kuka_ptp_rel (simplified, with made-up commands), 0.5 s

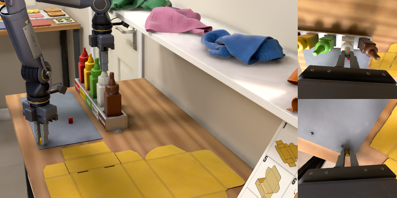R joints -8 36 -11 129 -43 20 11, 338 -199 22, 0 0 -100, 50 -87 0, 14. L joints -39 67 -28 44 8 80 23, 587 -59 188, 0 0 -100, 0 -100 0, 14. Torso joints 572. Base. Camera 160 -1517 678, 35 86 -37, 93 -38 0

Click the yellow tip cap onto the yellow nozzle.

R: PTP_REL {A1 -0.29, A2 -0.08, A3 -0.32, A4 0.36, A5 -0.25, A6 -0.37, A7 0.31}
R: GRIP(0.0)
L: PTP_REL {A1 -0.42, A2 -1.28, A3 -0.03, A4 -1.62, A5 -0.35, A6 2.81, A7 0.29}
L: GRIP(0.0)
